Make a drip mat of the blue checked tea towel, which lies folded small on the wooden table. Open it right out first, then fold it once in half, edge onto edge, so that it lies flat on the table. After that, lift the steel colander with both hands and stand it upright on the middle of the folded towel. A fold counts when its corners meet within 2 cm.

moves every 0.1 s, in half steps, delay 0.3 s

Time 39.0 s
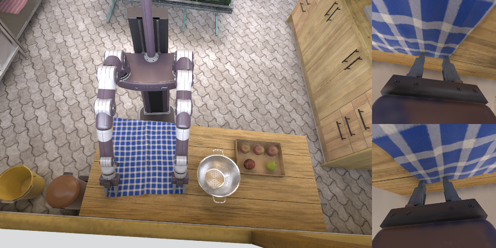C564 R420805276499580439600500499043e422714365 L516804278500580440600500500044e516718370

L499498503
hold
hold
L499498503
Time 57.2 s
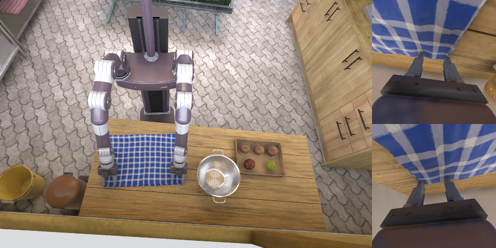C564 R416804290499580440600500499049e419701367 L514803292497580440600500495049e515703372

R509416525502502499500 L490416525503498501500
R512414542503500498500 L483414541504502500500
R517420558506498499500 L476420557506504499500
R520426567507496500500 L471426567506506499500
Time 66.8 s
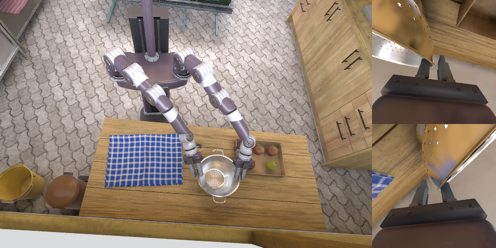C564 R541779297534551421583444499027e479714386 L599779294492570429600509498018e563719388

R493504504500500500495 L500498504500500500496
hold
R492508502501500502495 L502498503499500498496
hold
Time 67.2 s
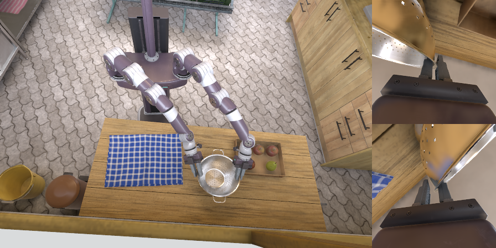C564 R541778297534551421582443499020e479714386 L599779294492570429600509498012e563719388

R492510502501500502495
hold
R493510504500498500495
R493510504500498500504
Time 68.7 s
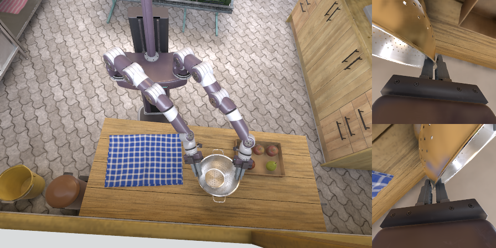C564 R541778297533551421583444497014e479713386 L598778294492570429600510498012e563719388

R490464506499500498504 L484468508500500500504
R496498505500500500504 L496496505
hold
hold
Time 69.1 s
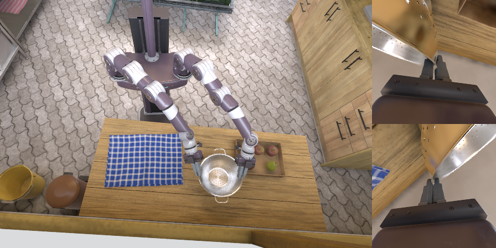C564 R540771297533551421583444498006e478706386 L599770294493570429600509499011e562711389

hold
hold
R493496504498498504500 L493500504498500501500
R495500503499498506500 L495510503498500504500
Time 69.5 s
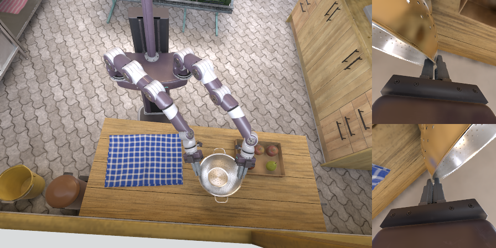C564 R540772297532552421583444497006e479706386 L600771294492570429600510499011e562712389

R498502504499498506500 L498516504499500506500
R498502504497500507500 L498514504499500506500
R496500505497500507500 L497512502499500506500e507518496
R495498503499498506500 L495506503e507514496
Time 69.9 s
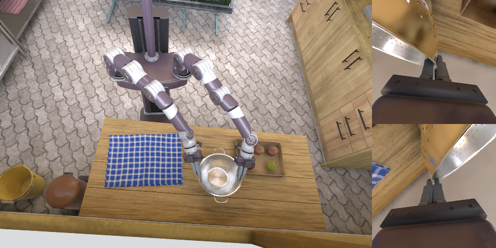C564 R540772297531552421584446498006e479707386 L599772294491569429599512499011e563715389

L496502505e503510498
L496498505e503506498
R496496505498500501500 Le502506499
hold
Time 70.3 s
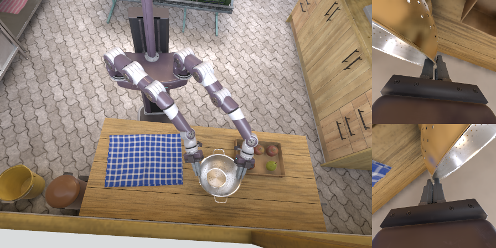C564 R540773297529553420586449498006e479708386 L599775294488568428599516499011e564717389

hold
hold
hold
hold
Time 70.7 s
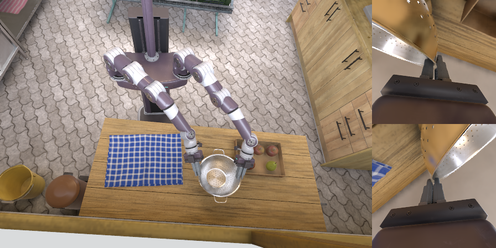C564 R540773297529553420586449498006e479708386 L599776294488568428599516499011e564717389

hold
L497496507
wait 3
R495498503
R495500503 L496500505
R496504505 L496502505
R496504505 L496504505
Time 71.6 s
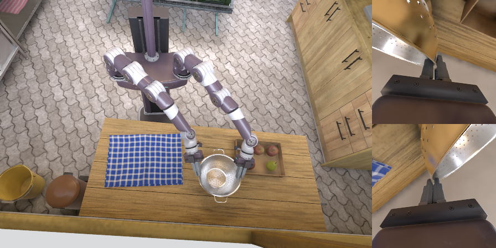C564 R540773297529553420586449498006e479708386 L599776295488568428599516499011e564717389

R498504504 L496504505
R496498505500500500500 L496496505
R495498503
hold
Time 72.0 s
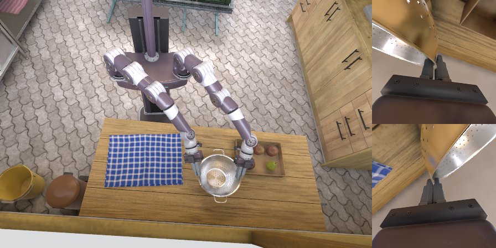C564 R540774297529552420586449498006e479709386 L599777295488568428599516499011e564718389

hold
hold
hold
R496498505498498501532
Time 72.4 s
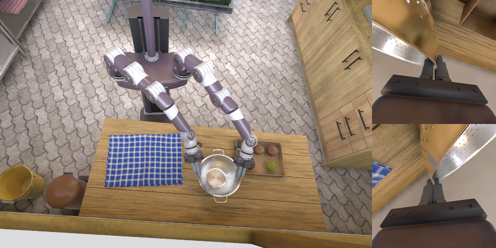C564 R540774297529553420586449498005e479709386 L599777295489569428599516499011e564718389

hold
L498496504500502500500
R497496502
R497496502 L498496504
hold
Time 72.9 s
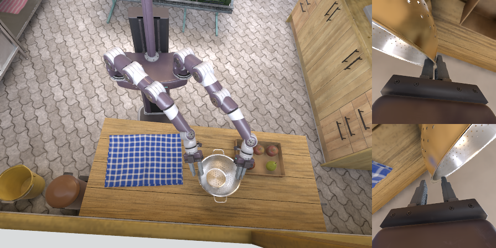C564 R540774297530552420586449499037e479709386 L599777295488568428599516499011e564718389

hold
R498500504
R499502503
R502506503
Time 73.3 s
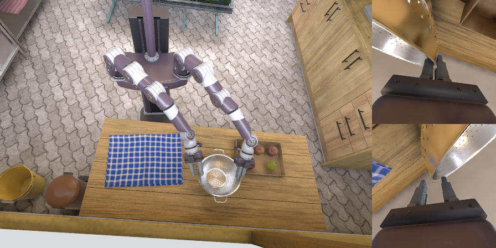C564 R540774297530552420586449499037e479709386 L599777295487568428599516498011e564719389

R503508505
R505508504
R507512503
R507510503
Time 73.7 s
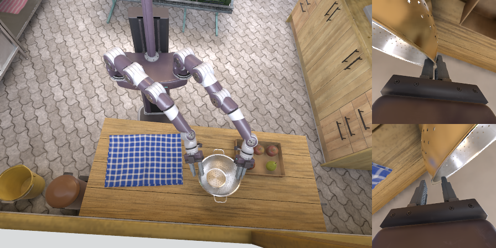C564 R541775297529552420586450499037e480711386 L599777295487568428599516498011e564719389

R505510504
R503506505
R500504504
hold
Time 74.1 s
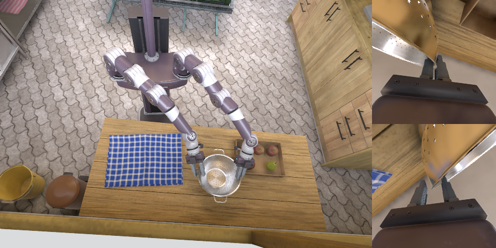C564 R543778297529552420586450499037e480716387 L599777295487568428599516498011e564719389

hold
hold
hold
hold
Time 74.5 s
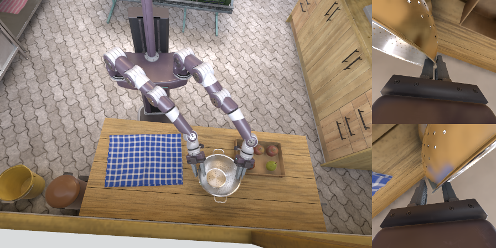C564 R544779297529552420586449499037e481720387 L599777295487568428599516498011e564719389

hold
R494496506
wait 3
R495498503500500500493
hold
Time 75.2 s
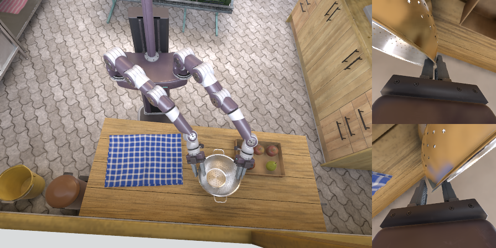C564 R544779297530552420586449499037e481719387 L599777295487568428599516498011e564719389

R495498503500500500493
hold
R496496505500500500493
hold
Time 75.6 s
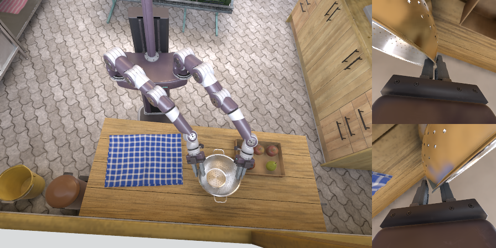C564 R544779297529552420586450499023e481719387 L599777295487568428599516498011e564719389

R498496504499500498493
hold
hold
R500496500497498499494
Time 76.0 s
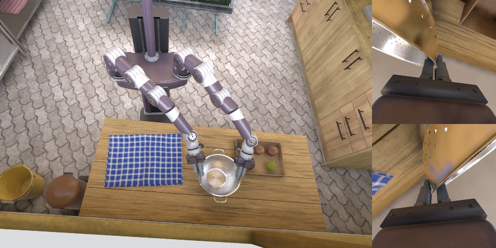C564 R543779297528553420587450498016e481719387 L599776295487568428599516498011e564718389

R501496502497498499494
R502498499498496497500
hold
R502498499
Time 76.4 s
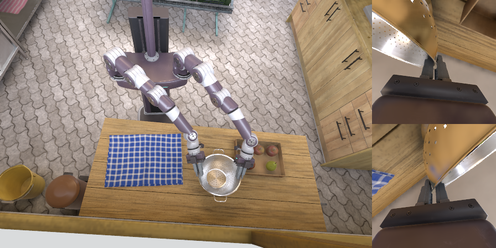C564 R543779298527553420587451497014e481719387 L599776295487568428599516498011e564718389

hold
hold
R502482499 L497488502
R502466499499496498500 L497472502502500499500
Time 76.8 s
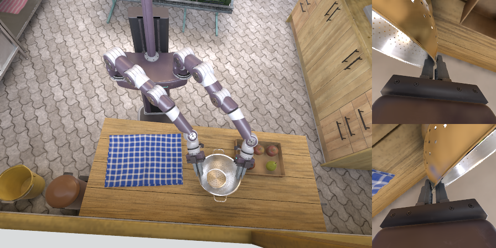C564 R543779298527554420587451497014e481718387 L599776295487568428599516498011e564718389

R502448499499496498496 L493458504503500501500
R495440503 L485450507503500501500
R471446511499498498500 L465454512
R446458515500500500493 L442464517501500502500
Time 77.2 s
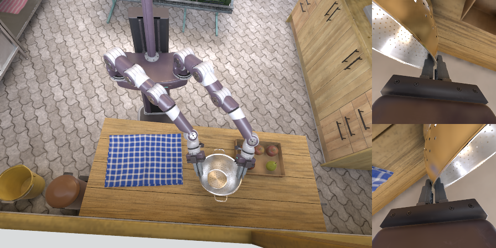C564 R543776297527555421588452497012e481715387 L599773295487569429599517498011e564716389

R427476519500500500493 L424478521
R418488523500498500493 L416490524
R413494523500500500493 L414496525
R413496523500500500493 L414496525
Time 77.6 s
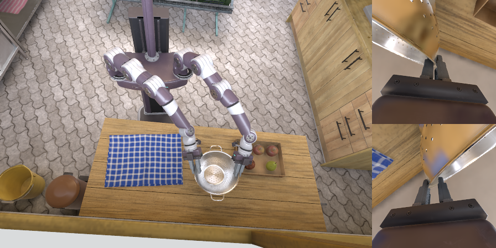C564 R533766300528554421588452497025e477695387 L588765297487569429598518500011e558699391

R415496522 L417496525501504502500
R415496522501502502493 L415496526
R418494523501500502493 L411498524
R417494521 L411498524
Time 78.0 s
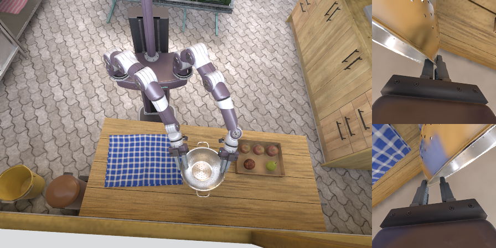C564 R514766305528555421588452498025e468683387 L570765302488569429598518500011e547690395

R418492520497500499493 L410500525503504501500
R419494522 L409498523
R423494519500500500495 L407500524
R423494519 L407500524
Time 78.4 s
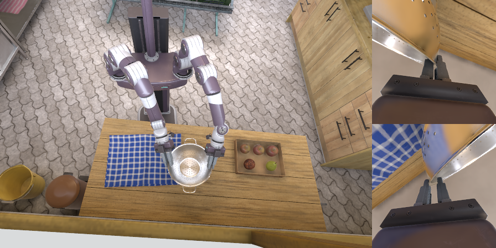C564 R495766310527556422588453497013e458676388 L552765307487570429598518500011e537685400

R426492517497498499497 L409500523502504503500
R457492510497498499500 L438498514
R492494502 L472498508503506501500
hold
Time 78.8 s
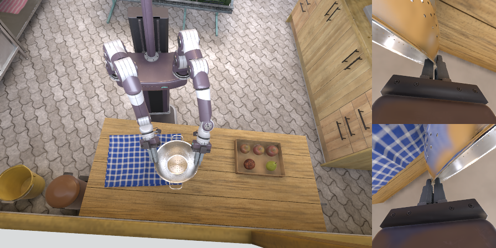C564 R478766314527557422588453496006e450672388 L537765311488570429598519501011e530683404

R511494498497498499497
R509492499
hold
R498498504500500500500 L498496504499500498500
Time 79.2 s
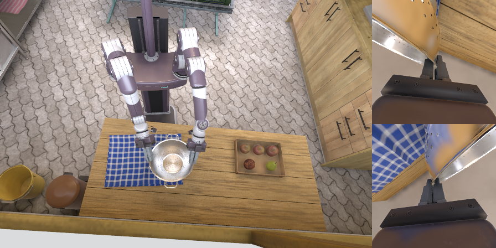C564 R474766315526557422588454496006e447670388 L532765312487570430598519501011e527682406

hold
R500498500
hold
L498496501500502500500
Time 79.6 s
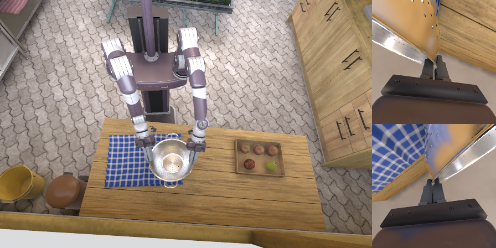C564 R474766315526558423588453495006e446670388 L532765312487570430598519501011e526682406

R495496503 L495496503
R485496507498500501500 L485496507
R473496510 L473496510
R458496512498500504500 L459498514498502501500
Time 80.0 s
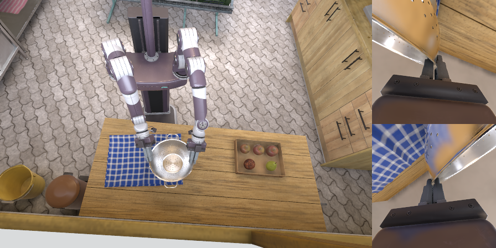C564 R474766315526557423588453495006e446670388 L532765312487570430598519501011e526682406

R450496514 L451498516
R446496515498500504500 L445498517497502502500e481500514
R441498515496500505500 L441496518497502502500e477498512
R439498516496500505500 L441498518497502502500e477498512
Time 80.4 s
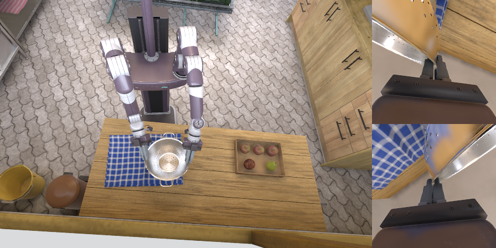C564 R467766317526557422589454496006e443669388 L525766314487569429598520501011e524683408

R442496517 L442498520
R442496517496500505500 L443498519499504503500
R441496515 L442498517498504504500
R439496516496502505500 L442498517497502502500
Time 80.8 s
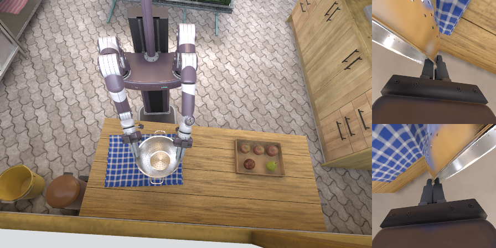C564 R453765320526556421589455497006e434667388 L511766317486567428598521501011e517683414

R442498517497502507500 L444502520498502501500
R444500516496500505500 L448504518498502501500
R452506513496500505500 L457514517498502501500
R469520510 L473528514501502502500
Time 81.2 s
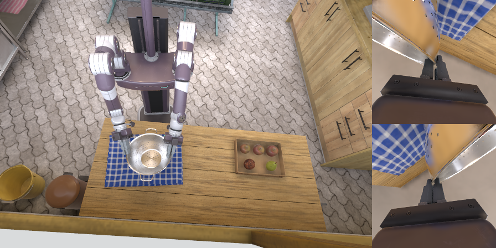C564 R440765324524555420590457498006e425666389 L498766320484565426597524500011e513684416

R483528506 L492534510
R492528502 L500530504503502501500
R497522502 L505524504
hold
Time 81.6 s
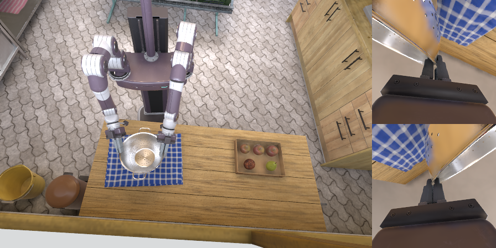C564 R433769325524554419590457499006e420670387 L491770322482565426597525499011e510686415

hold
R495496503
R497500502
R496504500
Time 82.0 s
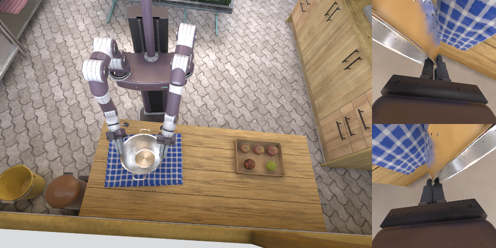C564 R433772325524554419590457498006e420673385 L491774322481565426597526499010e510687414

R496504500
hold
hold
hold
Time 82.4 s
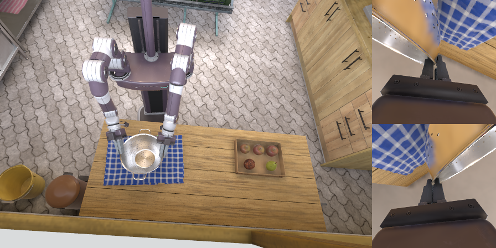C564 R433773326524554419590457498006e420673384 L491774322481565427597526498010e510687414

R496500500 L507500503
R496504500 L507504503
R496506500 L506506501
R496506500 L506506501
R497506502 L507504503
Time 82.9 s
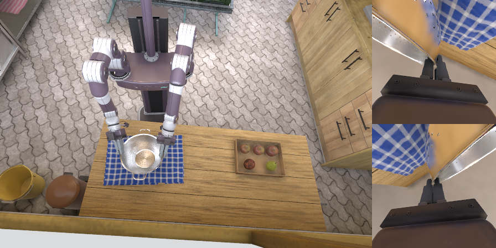C564 R433774326524554419590457499006e420674384 L491775322482565426597526499010e510688413

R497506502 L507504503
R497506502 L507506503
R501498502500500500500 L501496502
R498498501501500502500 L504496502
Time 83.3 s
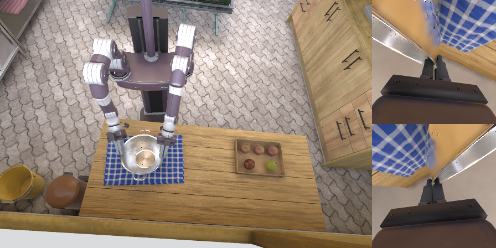C564 R433775325524553419590457499006e420676383 L491776322481565426597526498010e509689413

L503496501
hold
hold
hold
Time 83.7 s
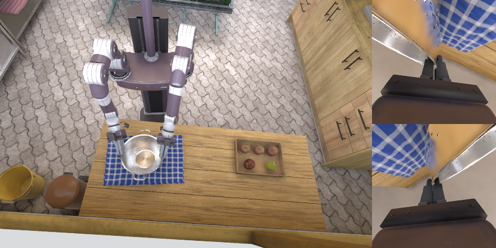C564 R434775325524554419590457499006e420676383 L491776322481565427597526499010e509689412

R497498502
R497502502 L505500504
R501498502500500500500 L499496503
R497496502499500503500 L504496502
hold
L504498502
